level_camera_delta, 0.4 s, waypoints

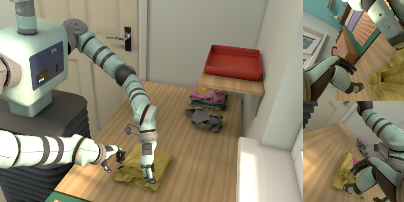R -113 646 634, 16 98 9, 60 -17 78, 35, tips 12 16 105, 18 63 105, 4 63 105. L 16 650 597, 27 96 -2, 10 0 99, 35, tips 12 -16 104, 18 -63 105, 3 -63 105. Base. Camera 723, 1 52 86, 100 -2 0

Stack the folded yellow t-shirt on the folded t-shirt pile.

R503492502501553507502t500499500i500501500m500501500 L502495502500499507501t500501500i500499500m500499500 B500500500
